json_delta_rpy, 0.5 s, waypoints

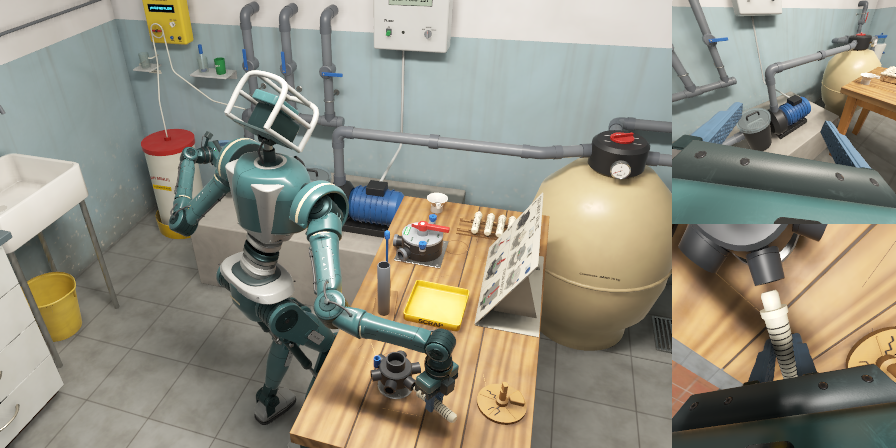R -22 -744 837, -2 1 -100, 100 0 -2, 24. L 213 536 1024, 97 -11 -20, -16 -94 -28, 110. Base. Camera -814 -1370 2058, 52 65 -55, 76 -64 -4

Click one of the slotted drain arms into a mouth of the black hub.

{"right": {"position": {"x": 2.9, "y": 21.5, "z": -1.2}, "rotation": {"roll": -0.7, "pitch": -0.2, "yaw": 0.4}, "grip": 0.00}, "base": {"forward": 0.1, "left": 0.1, "turn_left": 0.0}}
